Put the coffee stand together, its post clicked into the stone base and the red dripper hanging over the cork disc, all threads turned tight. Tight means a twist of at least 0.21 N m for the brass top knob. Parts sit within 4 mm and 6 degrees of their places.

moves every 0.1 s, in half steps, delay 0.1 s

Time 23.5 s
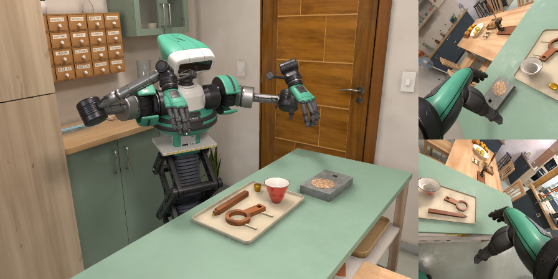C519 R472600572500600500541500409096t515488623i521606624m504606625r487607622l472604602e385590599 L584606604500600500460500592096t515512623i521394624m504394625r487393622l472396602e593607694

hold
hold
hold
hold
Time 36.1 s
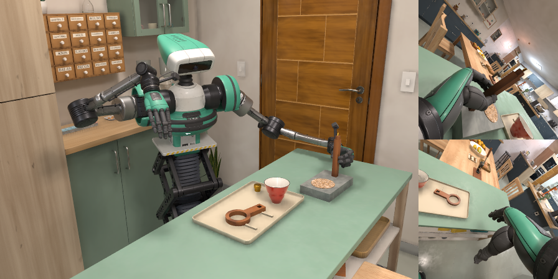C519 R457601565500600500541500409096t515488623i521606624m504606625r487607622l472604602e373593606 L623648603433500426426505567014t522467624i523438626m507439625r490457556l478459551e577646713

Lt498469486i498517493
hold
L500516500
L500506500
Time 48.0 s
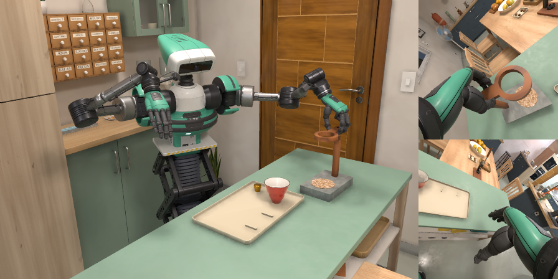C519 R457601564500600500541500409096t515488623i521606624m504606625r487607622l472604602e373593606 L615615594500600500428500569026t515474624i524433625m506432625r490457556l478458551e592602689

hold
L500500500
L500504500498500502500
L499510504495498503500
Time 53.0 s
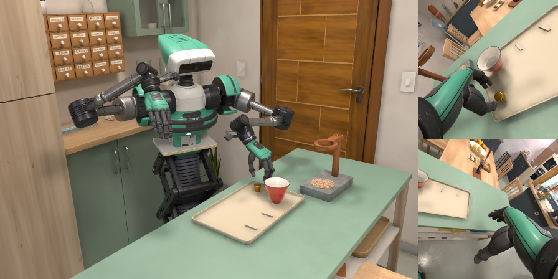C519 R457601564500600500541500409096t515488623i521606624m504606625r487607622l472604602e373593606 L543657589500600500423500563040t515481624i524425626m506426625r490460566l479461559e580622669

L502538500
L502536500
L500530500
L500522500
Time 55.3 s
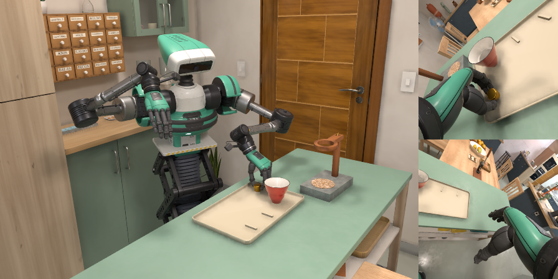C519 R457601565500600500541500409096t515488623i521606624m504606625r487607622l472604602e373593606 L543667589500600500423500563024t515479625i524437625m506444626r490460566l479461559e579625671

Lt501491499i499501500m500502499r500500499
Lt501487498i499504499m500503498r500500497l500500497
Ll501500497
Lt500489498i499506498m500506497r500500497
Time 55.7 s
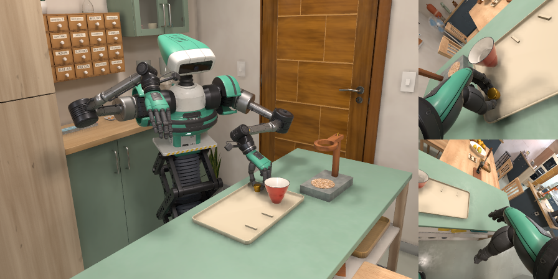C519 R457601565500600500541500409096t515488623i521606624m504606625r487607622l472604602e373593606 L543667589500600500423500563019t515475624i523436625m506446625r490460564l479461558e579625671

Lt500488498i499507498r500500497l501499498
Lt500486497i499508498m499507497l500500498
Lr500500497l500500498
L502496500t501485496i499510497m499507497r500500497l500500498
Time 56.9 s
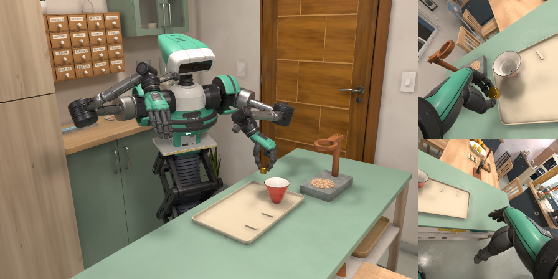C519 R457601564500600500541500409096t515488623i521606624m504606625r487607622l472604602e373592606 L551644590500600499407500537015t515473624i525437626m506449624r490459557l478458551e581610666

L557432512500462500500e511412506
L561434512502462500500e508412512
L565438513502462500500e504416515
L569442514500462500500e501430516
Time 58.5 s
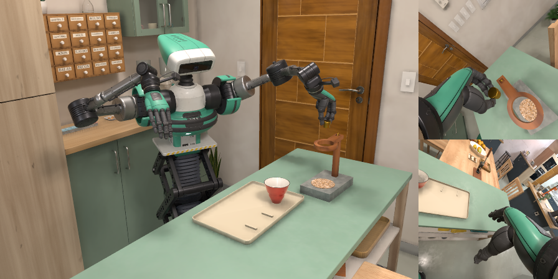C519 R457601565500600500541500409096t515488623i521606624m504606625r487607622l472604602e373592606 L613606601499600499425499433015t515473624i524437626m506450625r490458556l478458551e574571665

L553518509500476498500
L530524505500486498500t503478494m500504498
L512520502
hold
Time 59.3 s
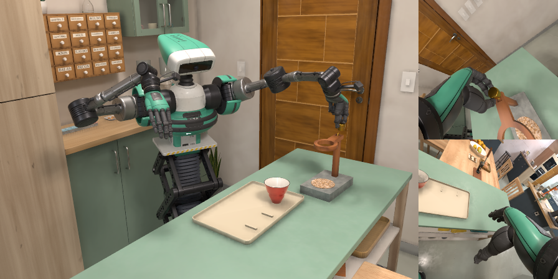C519 R457601565500600500541500409096t515488623i521606624m504606625r487607622l472604602e373592606 L623611603500600500437500422015t515473625i524437626m507450625r490458556l478458551e572575661

L489514504t503478493i497518494m499505498
L491512505500500498500
L493512503m500502500
L496512501
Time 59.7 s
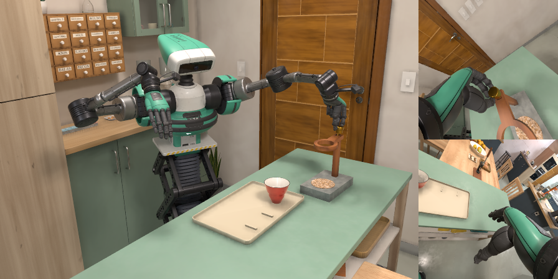C519 R457601565500600500541500409096t515488623i521606624m504606625r487607622l472604602e373592606 L621614604502600500437501422011t514471624i525437626m506454623r490458556l478458551e574575663

L498516500t505480494m500499501
L500520498i496518494
L502520498t507482494i496517494m499506496
Lt508484495i496519493
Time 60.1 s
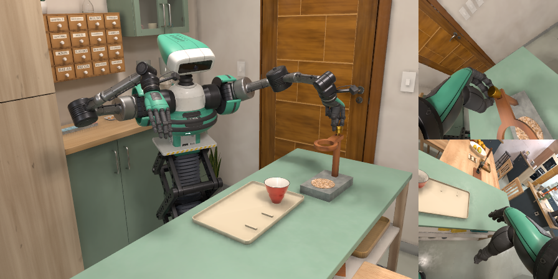C519 R457601565500600500541500409096t515488623i521606624m504606625r487607622l472604602e373592606 L621615604502600500437501422002t513463622i524441625m506453624r490458556l478458551e575576664

Lt501491497i500504499
hold
L498498502t498509504i502497503m501494503r500502510l501503509
Li501499502
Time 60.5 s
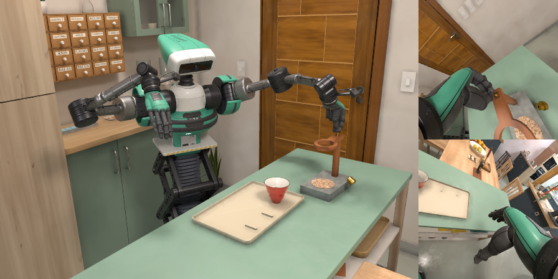C519 R457601564500600500541500409096t515488623i521606624m504606625r487607622l472604602e373592606 L621617604501600500437501422000t517457621i523448624m506456622r490458556l478458551e575576664

Li500501501
Lt499498500i499501500m500499500l500500502
Lt500487496i499504498m499504497r500500498l500499498
Lt502480493i498507497m499508496r500500497l501500497
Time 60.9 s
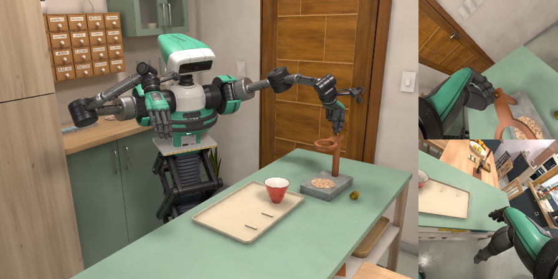C519 R457601564500600500541500409096t515488623i521606624m504606625r487607622l472604602e373592606 L621617604501600500437501422000t515464624i523448625m506451625r490460566l479461560e575576664

Lt502482493i499507497m499508496r500500497l501500497
Lt501491497i499503499m500504498r500500497l501499497
Lt500501500i500499500m500499500r500500497l501500497
Lt500502501r500500497l500500498
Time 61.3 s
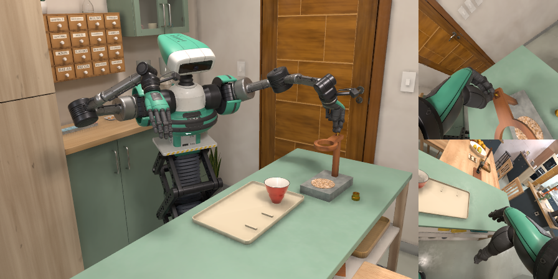C519 R457601565500600500541500409096t515488623i521606624m504606625r487607622l472604602e373592606 L621617604501600500437501422000t516458623i523449625m506452624r490460561l479460555e575576664

Lr500499498l500500498
Ll500499499
L500494500l500499500
L502476502502502500500t499505500i501494501m501493501r500500502l500500501
L504460503504506501500t499514501i501490501m501485502l500500502
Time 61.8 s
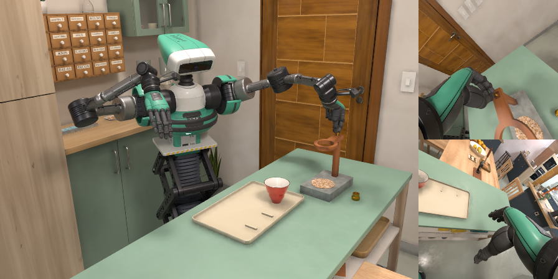C519 R457601565500600500541500409096t515488623i521606624m504606625r487607622l472604602e373592606 L621616604501600500437501423000t516460623i523448624m506451624r490459559l479460554e575576664

L504464501511516504500t499519501i501480501m500481501r500502504l501502503
L504478499517524507500i500484500m500483500r500502504l501502503
L504486499521528508500m500489500l500501503
L506486499523530506500m500494500r500500502
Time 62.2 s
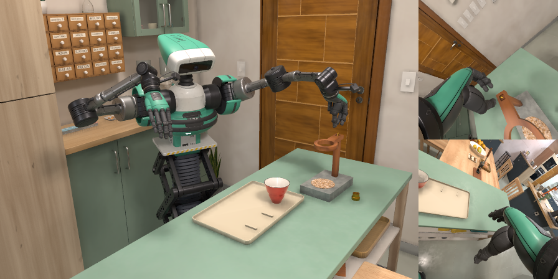C519 R457601565500600500541500409096t515488623i521606624m504606625r487607622l472604602e373592606 L622610604498600510427505432033t515478624i524429625m506431625r490461564l479462557e571575660

L506486499523532506500
L506488501523532506500r500499501l500499501
L506488501523530508500
L506488501521530508500
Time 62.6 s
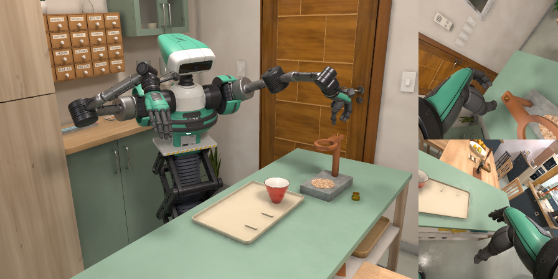C519 R457601564500600500541500409096t515488623i521606624m504606625r487607622l472604602e373592606 L623607605497596527413511452038t515480624i524427625m506427625r490460566l479461559e568575657

L506490499521530508500
L508490501523532506500
L506490501523532506500
L508490503521530508500
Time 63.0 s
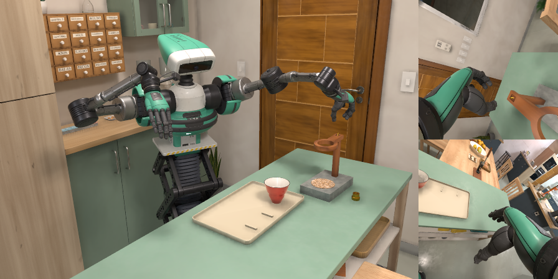C519 R457601564500600500541500409096t515488623i521606624m504606625r487607622l472604602e373592606 L624605606500590544404513475038t515480624i524427625m506427625r490460566l479461559e568575657

L508490503521530508500
L508492503523530508500e500488510
L508494503523530506500
L508494503521530508500
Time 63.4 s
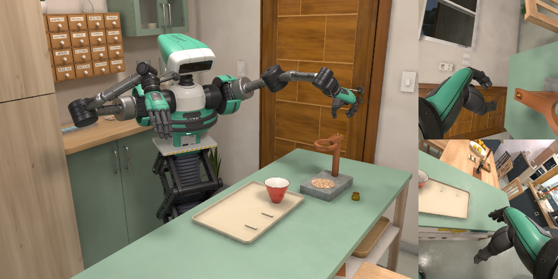C519 R457601565500600500541500409096t515488623i521606624m504606625r487607622l472604602e373592606 L626603607506582557400509498038t515480624i524427625m506427625r490460566l479461559e569573659

L507494505521530508500
L507496505519528507500
L505496505515522505500
L506496503511514504500
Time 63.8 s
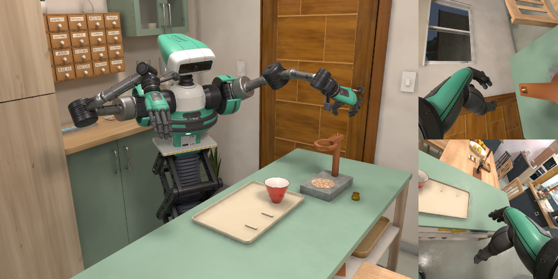C519 R457601565500600500541500409096t515488623i521606624m504606625r487607622l472604602e373592606 L628601608516573567402503520038t515480624i524427625m506427625r490460566l479461559e571571662

L502498502506508501500
L500500500
hold
hold
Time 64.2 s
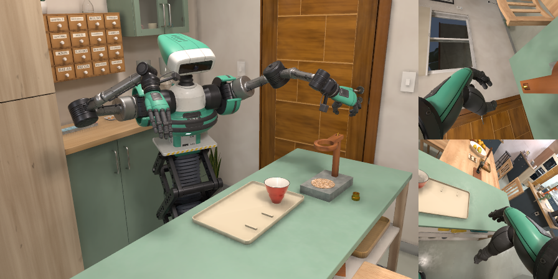C519 R457601564500600500541500409096t515488623i521606624m504606625r487607622l472604602e373592606 L629601608519570569403501526038t515480624i524427625m506427625r490460566l479461559e571571663

B501499499
B504492496
B509481490
B516468484
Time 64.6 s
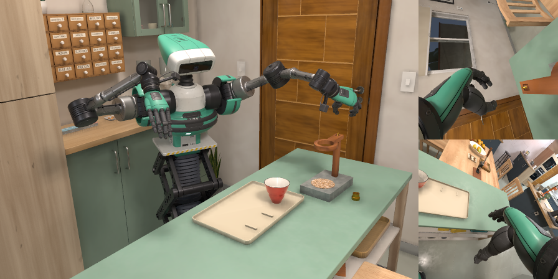C519 R456600564500600499540500408096t515488623i521606624m504606625r487607622l472604602e369592604 L628601606519571568403501526038t515480624i524427625m506427625r490460566l479461559e568571658

B521458478
B524450474
B526446471
B527445471
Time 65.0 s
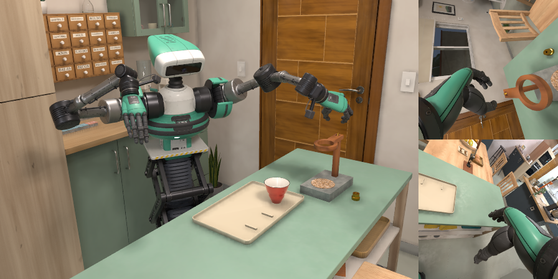C519 R432601548500600500534500406096t515488623i521606624m504606625r487607622l472604602e348592595 L606601578524570567406501533038t515480624i524427625m506427625r490460566l479461559e550571634

B526447472
B523453475
B519462480
B513473486
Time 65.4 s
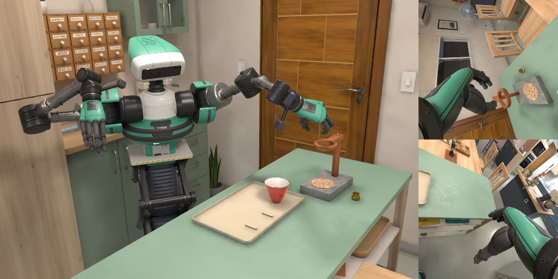C519 R404601533500600500526500404096t515488623i521606624m504606625r487607622l472604602e327592587 L581601549529570565408501540038t515480624i524427625m506427625r490460566l479461559e531571611

B507486493
hold
hold
hold
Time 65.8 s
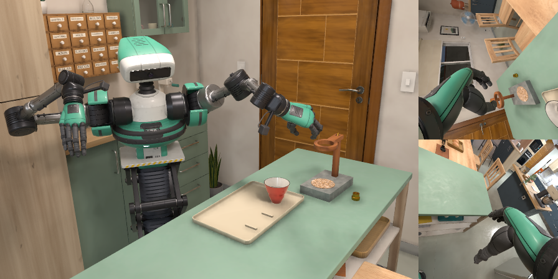C519 R398601530500600500525500403096t515488623i521606624m504606625r487607622l472604602e323592585 L575601543530570564409501542038t515480624i524427625m506427625r490460566l479461559e528571607

hold
hold
hold
hold
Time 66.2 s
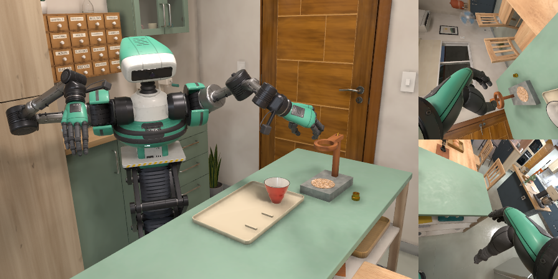C519 R398601530500600500525500403096t515488623i521606624m504606625r487607622l472604602e323592585 L575601543530570564409501542038t515480624i524427625m506427625r490460566l479461559e528571607

hold
hold
hold
R498502500 L498502500
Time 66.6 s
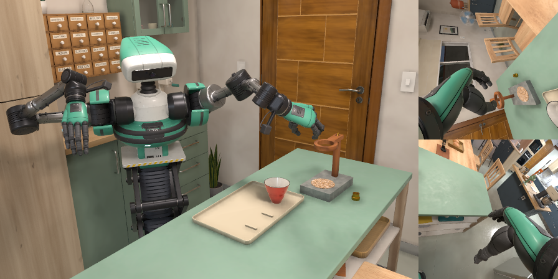C519 R399601530500600500525500403096t515488623i521606624m504606625r487607622l472604602e323592585 L575601544530570564409501542038t515480624i524427625m506427625r490460566l479461559e528571607

R500510498e503518494 L500512498e511524498
R502524498e506538487 L500526498e523550496
R502542498502500500500e505556483 L502544498502500500500e529568497
R501550496e505562483 L503552496e531574497
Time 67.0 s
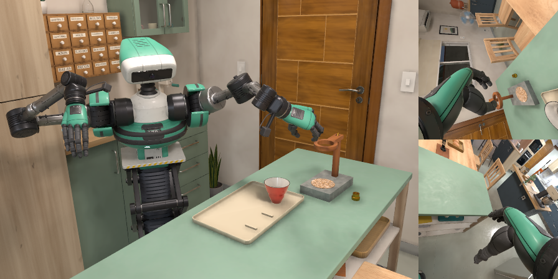C519 R399604530500600500525500403096t515488623i521606624m504606625r487607622l472604602e324599584 L575605543530571564409501542038t515480624i524427625m506427625r490460566l479461559e532579607

R501560496e503568484 L500562498502500500500e531584495
R500558498e503566484 L500556500e529580495
R500548502e503562482 L502548500e523566496
R500544502e505558483 L502544500e517548497
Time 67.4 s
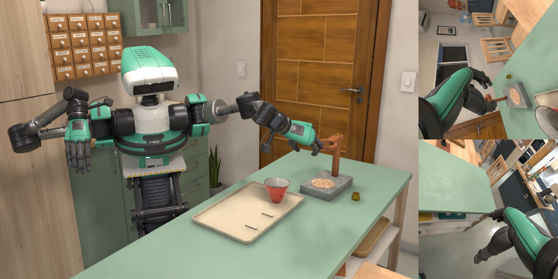C519 R399617529500600501525500403096t515488623i521606624m504606625r487607622l472604602e324614580 L575618543530570565409500542038t515480624i524427625m506427625r490460566l479461559e538596606

R500546502502500502500e505560481 L500544500e512536500
R500544500e503556482 L498542502e512532502
R500540500e505556483 L498540502e510532502
R500534502e503550484 L500536502e510528500
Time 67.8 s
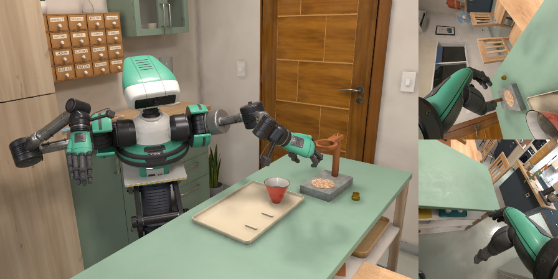C519 R399627529500600501525501403096t515488623i521606624m504606625r487607622l472604602e325626576 L575627543530570565409501542038t515480624i524427625m506427625r490460566l479461559e541603606

R500534502e503548484 L500532502e508524501
R500536502e503554482 L500536502e508526501
R500532502498500500500e505554481 L499530504e508524503
R499518504e511548473 L499516504e508524503
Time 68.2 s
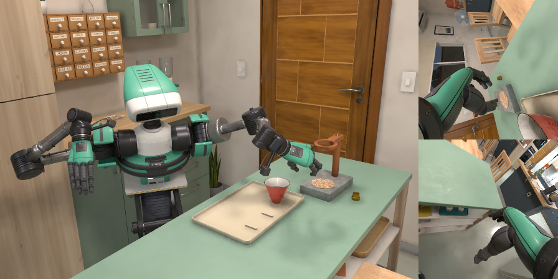C519 R399635529500600501525501403096t515488623i521606624m504606625r487607622l472604602e326636573 L575635543530570565409501542038t515480624i524427625m506427625r490460566l479461559e543608607

R499504506e510530479 L499502506498500500500e504512503
R499496504e506508491 L499494504
Re498498502
R500502502500500500500
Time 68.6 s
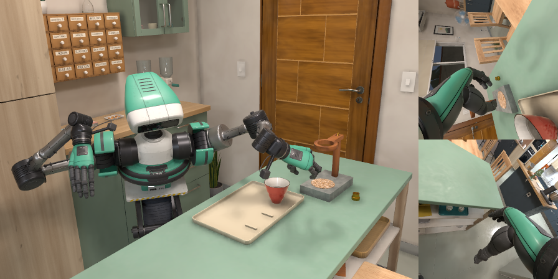C519 R399635530500600500525500403096t515488623i521606624m504606625r487607622l472604602e327640570 L575635544531571564409501542038t515480624i524427625m506427625r490460566l479461559e544609608

hold
L503504496
R500502500 L521502495
L545500496
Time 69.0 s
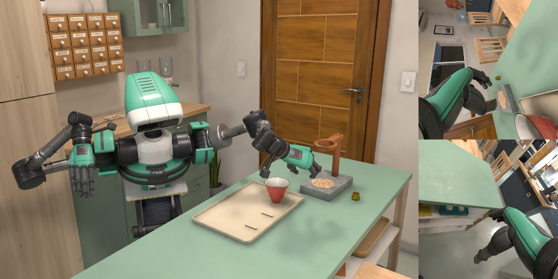C519 R399636530500600500525500403096t515488623i521606624m504606625r487607622l472604602e327640570 L576636543530570564409501542038t515480624i524427625m506427625r490460566l479461559e543610607

L571504498
L591508499
L601514505500500500500
L604518512
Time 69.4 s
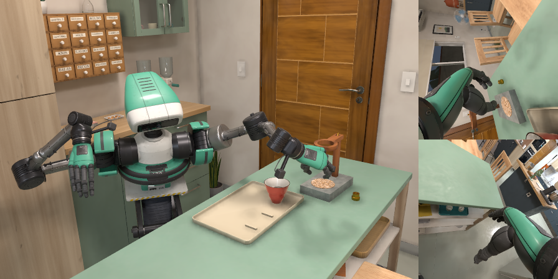C519 R398636530500600500525500403096t515488623i521606624m504606625r487607622l472604602e327640570 L592637543530570565409500541038t515480624i524427625m506427625r490460566l479461559e544613605

L602522521500500500500e507520497
L597528529e510518502
L589538536e518522513
L584548543e527526521
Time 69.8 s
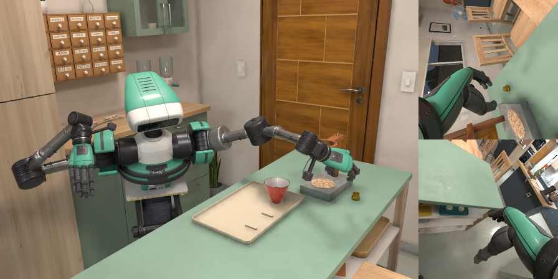C519 R398636530500600500525500403096t515488623i521606624m504606625r487607622l472604602e327639571 L613642547529570565409500541038t515480624i524427625m506427625r490460566l479461559e546618605

L573558547e531528532
L557562546e532524540
Re500504498 L536554537500500500500
L520538526
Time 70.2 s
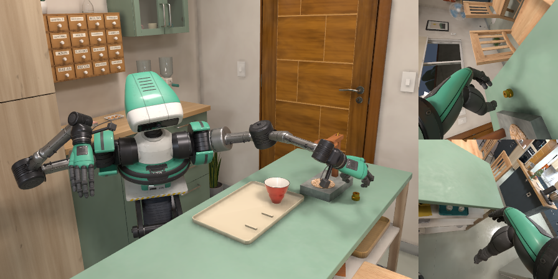C519 R399636530500600500525500403096t515488623i521606624m504606625r487607622l472604602e327639571 L627654557529570565409500541038t515480624i524427625m506427625r490460566l479461559e552623612

L508526514
L503508505
hold
hold
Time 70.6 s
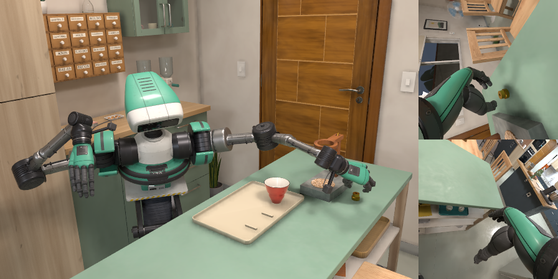C519 R399636530500600500525500403096t515488623i521606624m504606625r487607622l472604602e327640570 L628658559529570565409500541038t515480624i524427625m506427625r490460566l479461559e553625614

hold
hold
L501512506
L502524513498502498500
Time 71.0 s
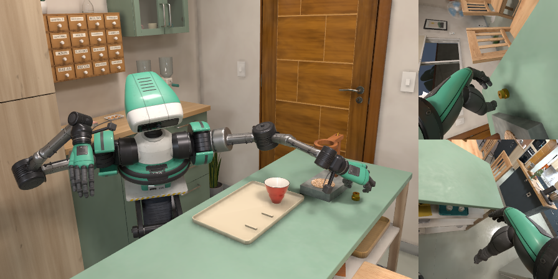C519 R398636530500600500525500403096t515488623i521606624m504606625r487607622l472604602e327640570 L628659560529570565409500541038t515480624i524427625m506427625r490460566l479461559e553625614

L504528515
L504526513
L504522511
L504520511
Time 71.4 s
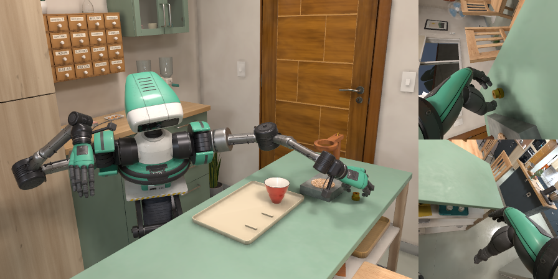C519 R399636530500600500525500403096t515488623i521606624m504606625r487607622l472604602e327640570 L629665562530570564409501542038t515480624i524427625m506427625r490460566l479461559e556627619

L505518509
L505516509
hold
hold
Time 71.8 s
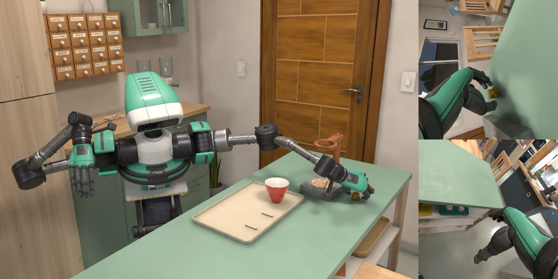C519 R399636530500600500525500403096t515488623i521606624m504606625r487607622l472604602e327640570 L630668564530570564409501542038t515480624i524427625m506427625r490460566l479461559e557628620

L500500500
hold
Lt500497500i500502500m500503500
Lt500495500i500504500m500505500
Lt500495500i500504500m500505500
Lt500495500i500504500m500505500
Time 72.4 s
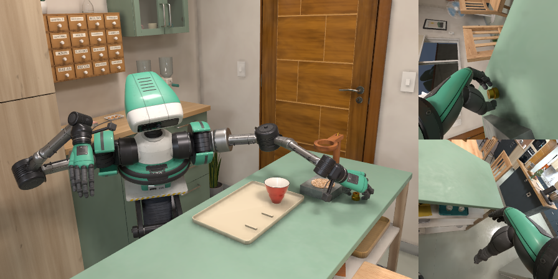C519 R399636530500600500525500403096t515488623i521606624m504606625r487607622l472604602e327640570 L630668564530570564409501542031t515476624i524430625m506430625r490460566l479461559e557628620

Lt500496500i500504500m500505500
Lt500496500i500504500m500505500
Lt500496500i500504500m500505500
Lt500501500i500499500m500505500
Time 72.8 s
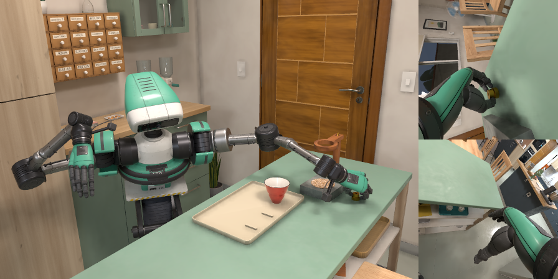C519 R399636530500600500525500403096t515488623i521606624m504606625r487607622l472604602e327640570 L630668564530570564409501542022t515472625i524434625m506436625r490460566l479461559e557628620

Lt500501500i500499500m500505500
Lt500495499i500502499m500501499
Lt501488497i499506499m500503498r500499498l500500498
Lt501487497r500500497l501500497
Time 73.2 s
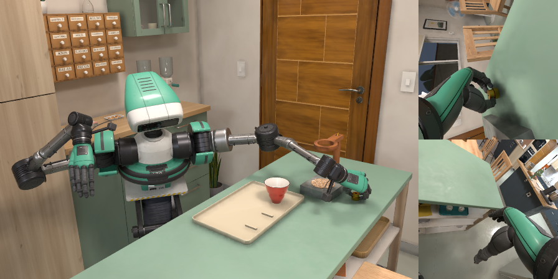C519 R399636530500600500525500403096t515488623i521606624m504606625r487607622l472604602e327640570 L630668564530570564409501542021t515472625i524434625m506439626r490460566l479461559e557628620

Lt501491497
Lt501490497m500504498r500500497l501499498
Lt501488497i499507498m500505498r500500497l500500498
Ll500500498
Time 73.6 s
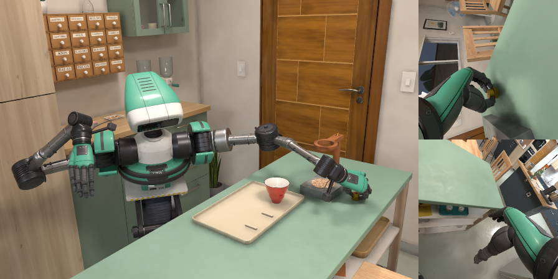C519 R398636530500600500525500403096t515488623i521606624m504606625r487607622l472604602e327640570 L630668564530570564409501542019t515470624i523434625m507438625r490460562l479460556e557628620

Lr500500497l500500498
L498496500m499506498l500499498
L487478492
L475460481497502504500t502488497r499499498l500499498
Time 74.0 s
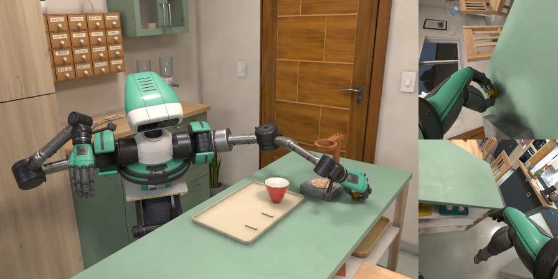C519 R399636530500600500525500403096t515488623i521606624m504606625r487607622l472604602e327640570 L629667563530570564409501542016t515469624i523436625m506439625r491460559l479459553e556628620

L466454474488508512500
L461456469481512519500t501489497m500506497r500499498l500499498
L457464466478514525500t500487496i500506498m500507497r500499499
L455470464477516527500t500485495i499507498r500499499
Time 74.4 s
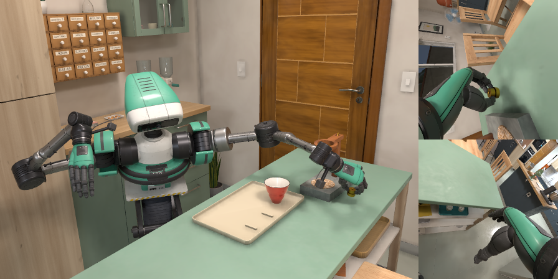C519 R398636530500600500525500403096t515488623i521606624m504606625r487607622l472604602e327640570 L621658556525581553413495549016t516469624i523436625m506439625r490459557l478458551e556624622

L456476462475516526500m500507497r500499499
L454478462475516526500t501485495i499507498m500508497r500499499
L453482464475514526500
L454484462475514526500
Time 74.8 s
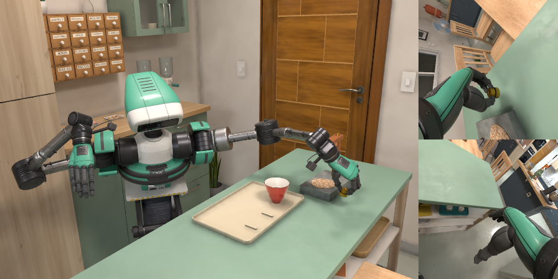C519 R399636530500600500525500403096t515488623i521606624m504606625r487607622l472604602e327640570 L611654548514592536421489560015t515468624i524436625m507439625r490458556l478458551e557624624

L454488462475516526500
L454490462475516526500e501496508
L454494462475516526500
L454494460475516526500
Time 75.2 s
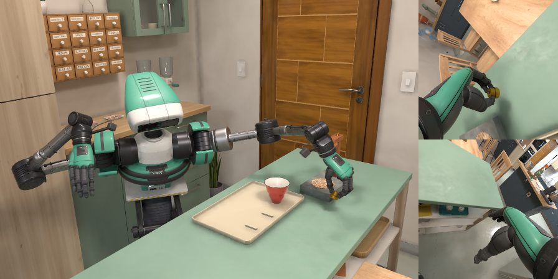C519 R399636530500600500525500403096t515488623i521606624m504606625r487607622l472604602e327640570 L600653539499598518431486571015t515468624i524437625m507439625r490458556l478458551e557623625

L454498460477514527500
L454500462475514526500
L454502462475516526500
L456504462475516526500
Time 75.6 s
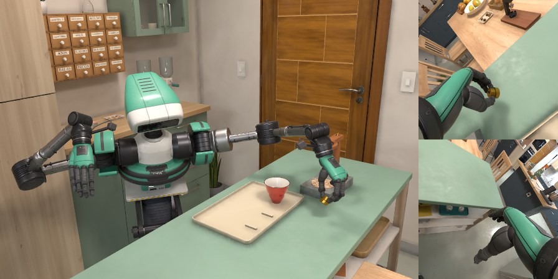C519 R399636530500600500525500403096t515488623i521606624m504606625r487607622l472604602e327640570 L590653529481598502443487581015t515468624i524437625m507439625r490458556l478458551e558626625

L456508460475516526500
L456512460475514526500
L458516460475514526500
L460522463475514526500
